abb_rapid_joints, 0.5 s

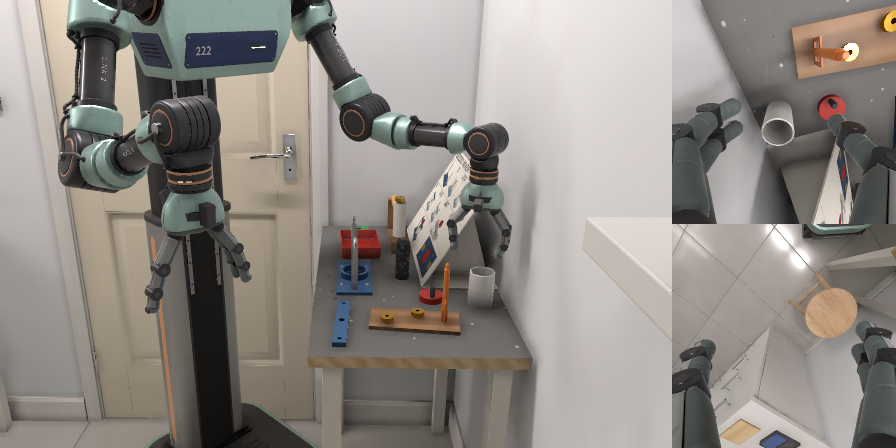R joints 18 20 97 21 -114 -87, 493 -347 293, 0 0 -100, 0 100 0, 126, tips 0 -75 146, 12 74 147, -12 74 147. L joints 23 11 69 10 -93 20, 541 324 176, 0 0 -100, -92 -40 0, 81, tips 0 51 146, 12 -48 147, -12 -48 147. Torso joints 932. Base. Camera 1191 -765 672, -67 66 -34, 71 71 0
T_ROB_R: MoveAbsJ [17.8,20.5,96.9,21.5,-114.2,-87.4], vmax, fine, tool0;
T_ROB_R: g_MoveTo 126.1;
T_ROB_R: Set_thumb [0.0,-74.9,145.6];
T_ROB_R: Set_index [11.5,73.6,146.7];
T_ROB_R: Set_middle [-11.5,73.6,146.7];
T_ROB_L: MoveAbsJ [23.5,10.9,69.1,9.9,-93.0,19.5], vmax, fine, tool0;
T_ROB_L: g_MoveTo 81.0;
T_ROB_L: Set_thumb [0.0,50.6,146.0];
T_ROB_L: Set_index [11.5,-47.5,146.9];
T_ROB_L: Set_middle [-11.5,-47.5,146.9];
Set_torso [932.1];
Set_base [0.0,0.0,0.0];

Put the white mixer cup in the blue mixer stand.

T_ROB_R: MoveAbsJ [17.8,20.5,96.8,21.5,-114.1,-87.4], vmax, fine, tool0;
T_ROB_L: MoveAbsJ [21.3,18.0,59.4,17.1,-82.0,-14.7], vmax, fine, tool0;
T_ROB_L: g_MoveTo 73.8;
T_ROB_L: Set_thumb [0.0,45.8,145.4];
T_ROB_L: Set_index [11.5,-45.2,146.5];
T_ROB_L: Set_middle [-11.5,-45.2,146.5];
